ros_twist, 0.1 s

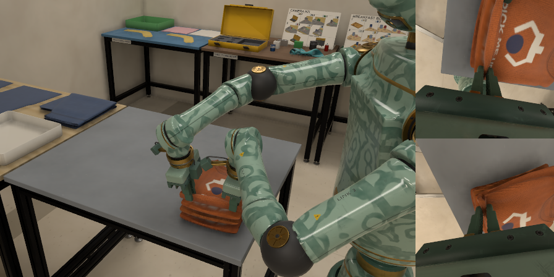R 531 -24 87, -15 -19 -97, -25 -94 22, 10. L 409 3 85, 6 -20 -98, -25 -95 18, 7. Base. Camera 400 801 686, 9 -89 -45, -99 -12 3

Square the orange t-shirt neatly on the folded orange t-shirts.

right_twist: {linear: {x: 0.000, y: 0.001, z: -0.009}, angular: {x: 0.01, y: 0.04, z: 0.00}}
right_gripper: {position: 0.009}
left_twist: {linear: {x: 0.002, y: 0.010, z: -0.001}, angular: {x: 0.00, y: 0.00, z: 0.04}}
left_gripper: {position: 0.007}
cmd_vel: {linear: {x: 0.000, y: 0.000}, angular: {z: 0.00}}
